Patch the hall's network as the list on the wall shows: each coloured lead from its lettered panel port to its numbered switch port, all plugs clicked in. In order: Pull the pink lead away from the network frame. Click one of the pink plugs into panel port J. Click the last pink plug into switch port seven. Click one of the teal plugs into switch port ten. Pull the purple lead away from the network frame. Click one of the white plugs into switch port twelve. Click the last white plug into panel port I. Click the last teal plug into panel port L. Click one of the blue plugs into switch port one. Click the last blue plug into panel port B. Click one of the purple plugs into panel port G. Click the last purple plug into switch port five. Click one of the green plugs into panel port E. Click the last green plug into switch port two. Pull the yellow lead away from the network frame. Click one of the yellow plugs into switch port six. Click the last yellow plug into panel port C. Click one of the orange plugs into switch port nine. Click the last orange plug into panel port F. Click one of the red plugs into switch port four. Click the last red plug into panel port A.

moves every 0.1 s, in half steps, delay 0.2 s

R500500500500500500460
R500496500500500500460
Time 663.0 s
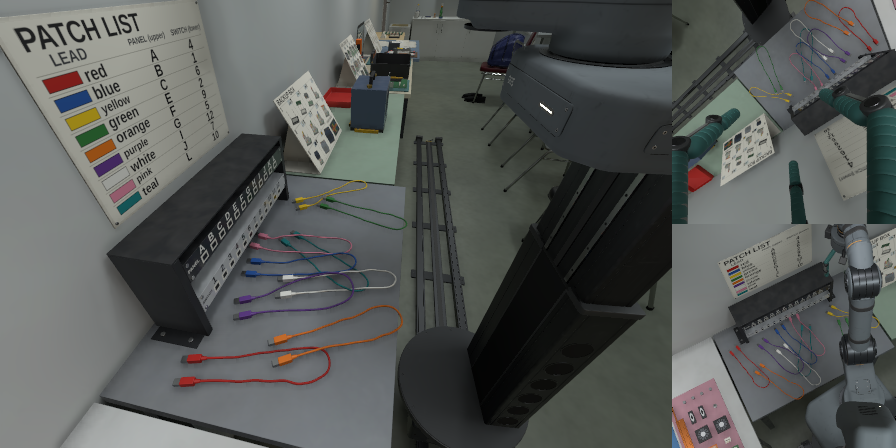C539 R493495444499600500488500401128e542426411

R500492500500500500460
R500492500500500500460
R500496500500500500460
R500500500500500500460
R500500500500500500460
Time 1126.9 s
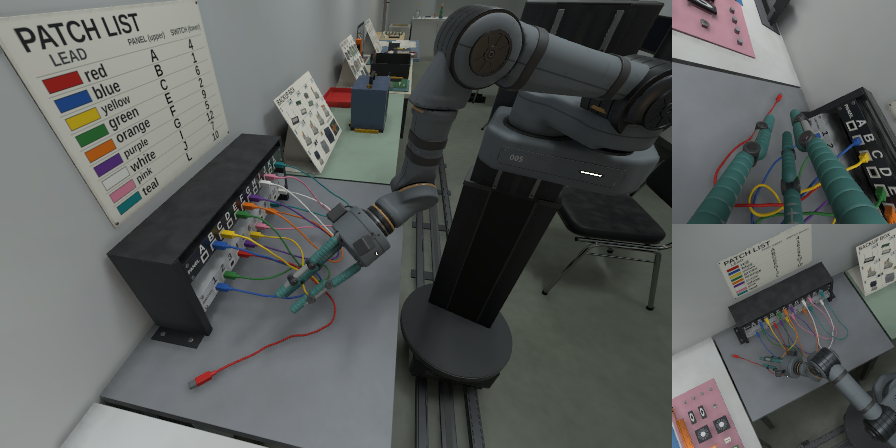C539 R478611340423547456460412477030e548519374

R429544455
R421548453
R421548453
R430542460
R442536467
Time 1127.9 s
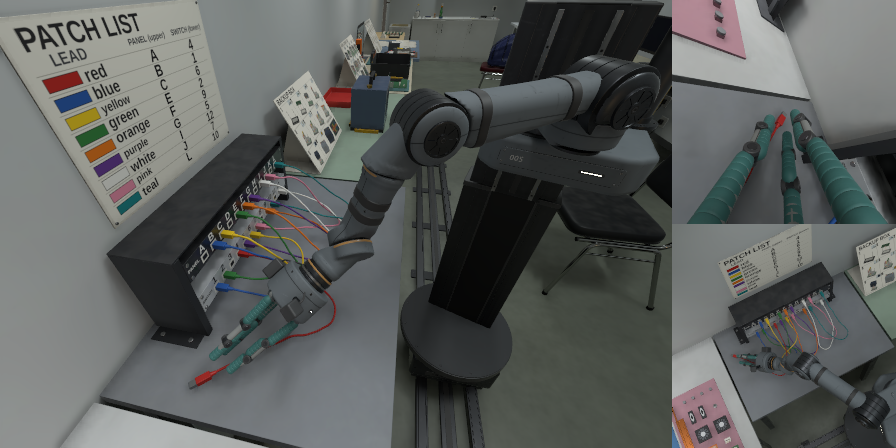C539 R452627323424546454460411477030e535541364

R461520490
R453526490502498500500
R457528491
R472530495
R490530498500500500490
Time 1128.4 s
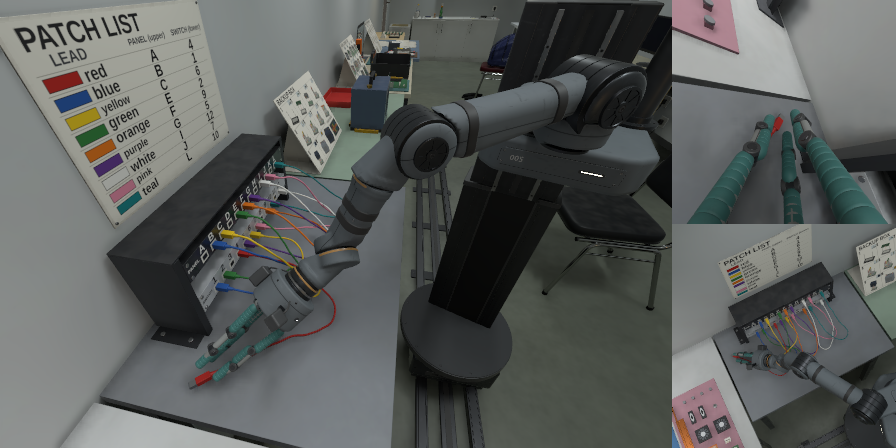C539 R443632321424547454460412475030e530549363

R500522500
R500510500
hold
hold
R500502500500500500480
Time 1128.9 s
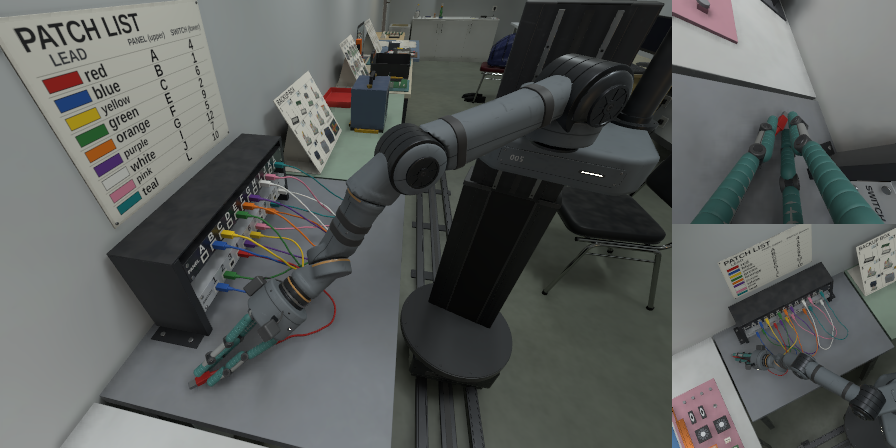C539 R441637321424547454460412475020e530554364

hold
hold
hold
hold
hold
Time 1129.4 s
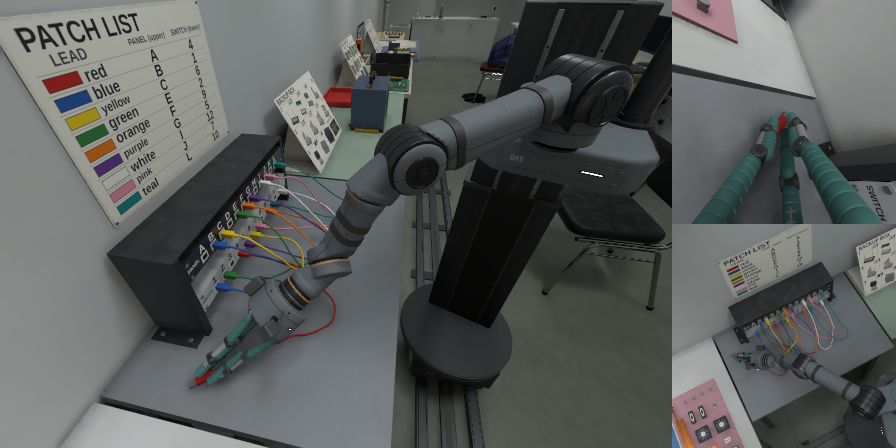C539 R441637321424547454460412475016e530554364

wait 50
R501500502
R518496511
R534490521
R541474525
R541462525
R532448520
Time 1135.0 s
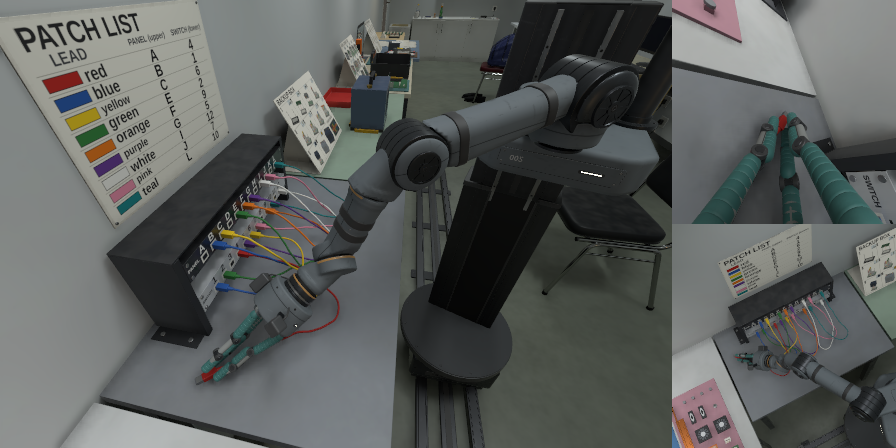C539 R445636323424547454460412475016e531551364

R521442514
R511460507
R502486500
hold
hold
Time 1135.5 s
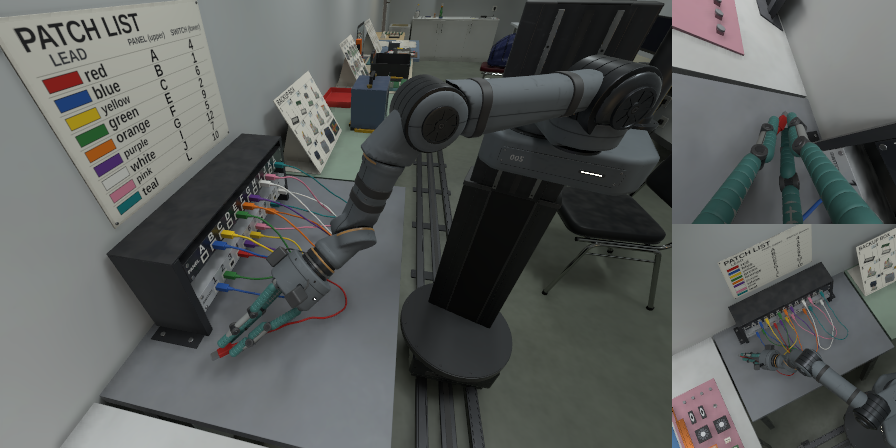C539 R453624328424547455460412475016e534536366

hold
hold
hold
R500500500
R508492502500502500500
R525472506500508500500
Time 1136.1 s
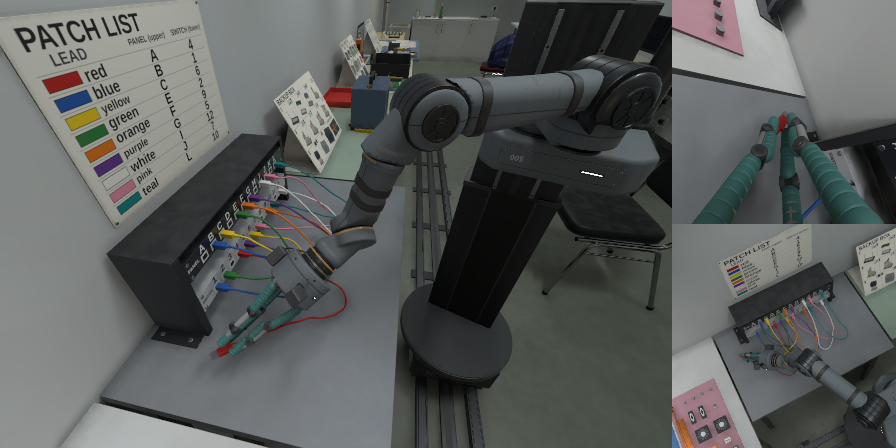C539 R453624328424547454460412475016e534537366

R543452509500516500500
R561434513500524500500
R569424519500530502500
R568422525500534502500
R558430531502538500500
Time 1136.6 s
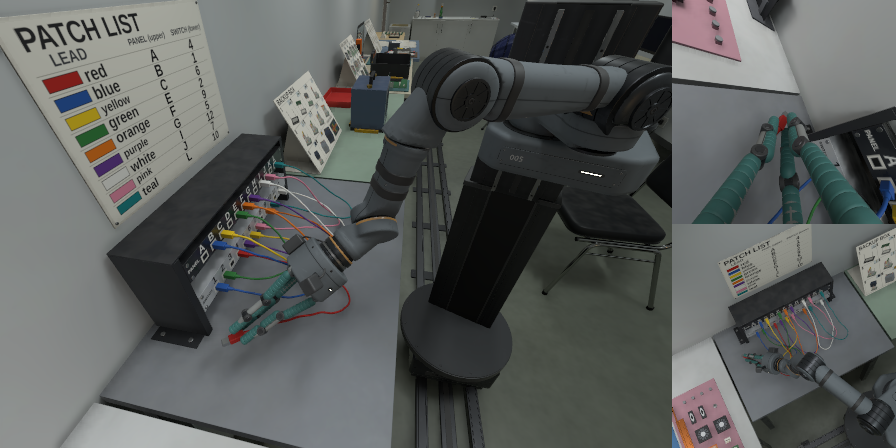C539 R463613331419547464457412481016e548522362

R542444537502540500500
R529456542502542500500
R517468546500542500500
R505472547500540500500
R488476548500538500500
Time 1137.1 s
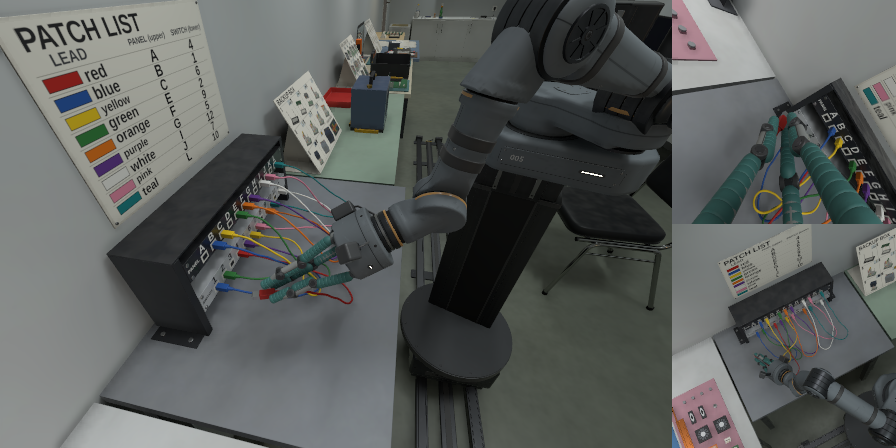C539 R475597340412546494454411497016e563508354

R464480545500532500500
R433488539500522500500
R414498532500512500500
R415510526
R429520519
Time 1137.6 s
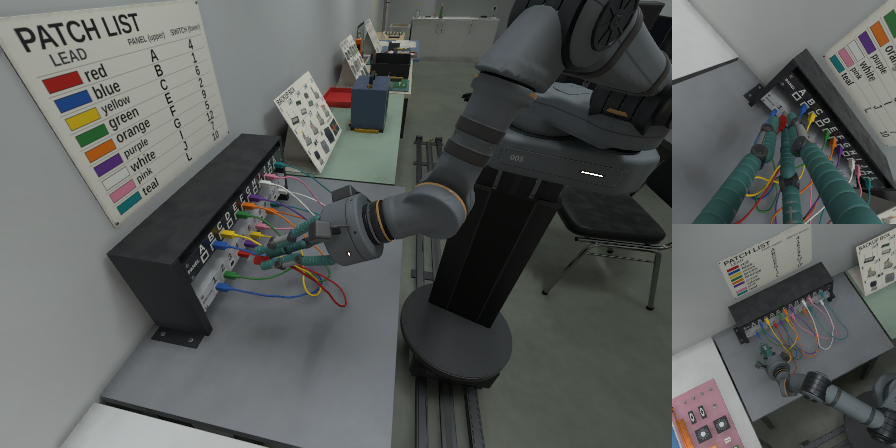C539 R466592352413546518455411510016e557508352

R441524512
R455522507
R476512504
hold
R502498499500500500500
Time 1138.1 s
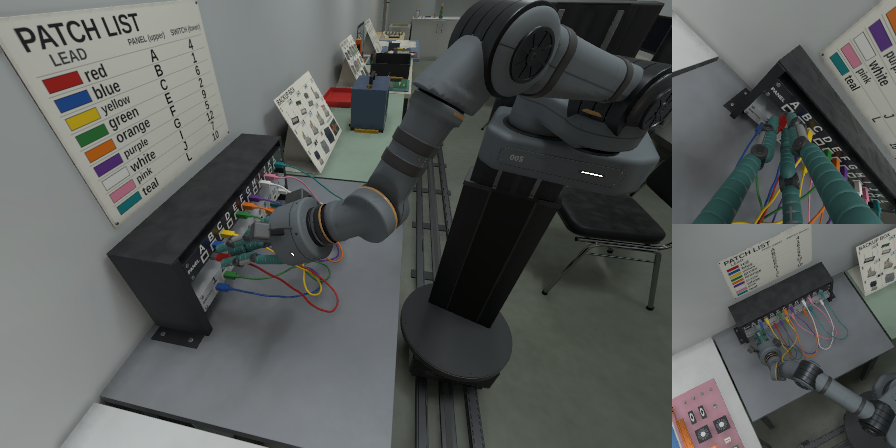C539 R449597356414547519455412510016e547516355

hold
hold
hold
hold
R495502503
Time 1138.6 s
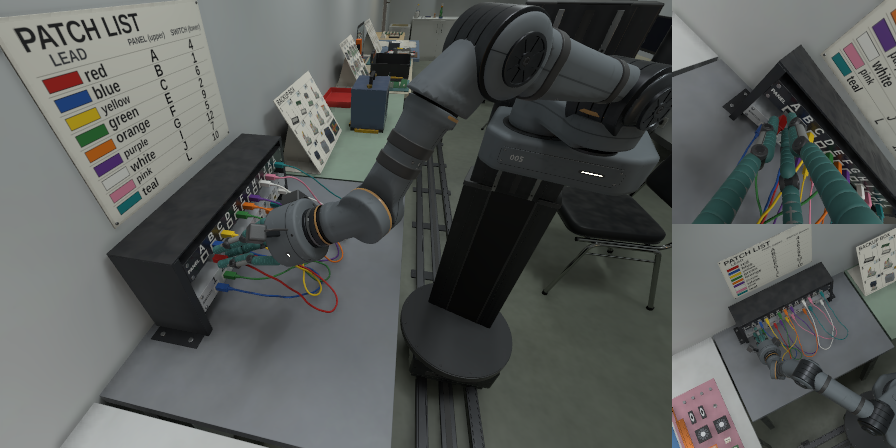C539 R449597356414547519455411510016e547516354

R488504505499502498500
R488502505
R489500503
R491498502
R491500502
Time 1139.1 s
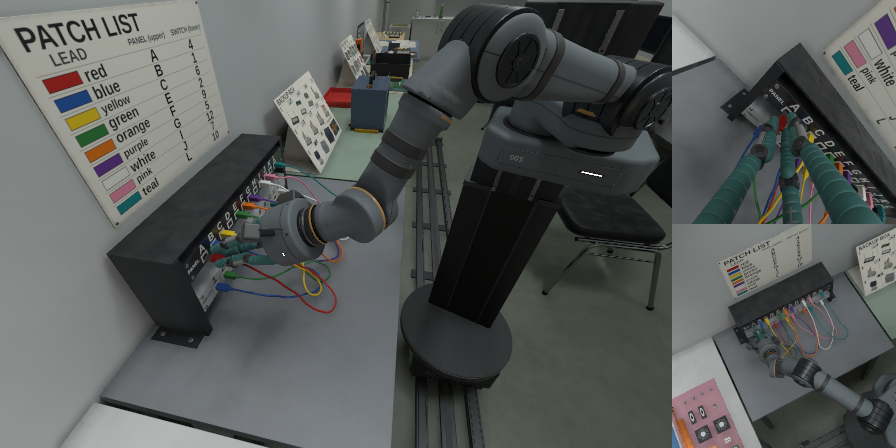C539 R447598357414548519454412511016e545516355

hold
hold
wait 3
R491500502
R487500503
R483500504
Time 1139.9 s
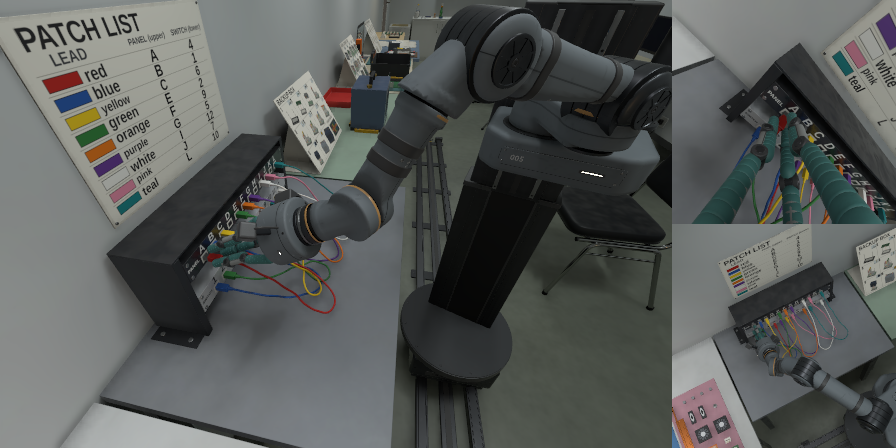C539 R446598357414548519453412511016e544516355

R484500504
R482500506
R478500505
R478500507
R476500506
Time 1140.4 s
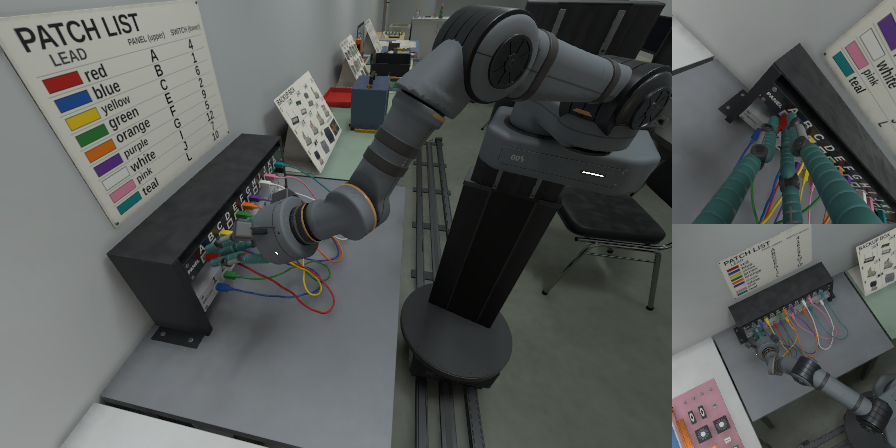C539 R445598357415549519453413511016e543517356

R480500505
R478498507
R476498506499500504500
R473500508
R473500508
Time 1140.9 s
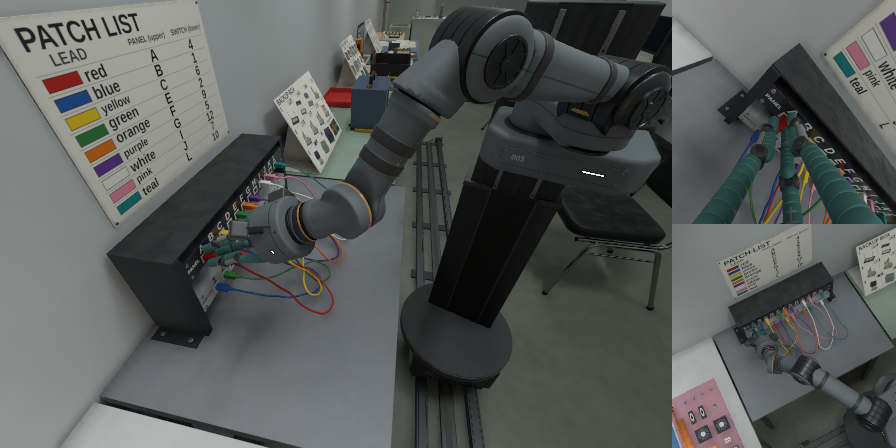C539 R444598357415549519452413511016e542517356

R471500507
R469500509
R469500509
R467498508
R465498508
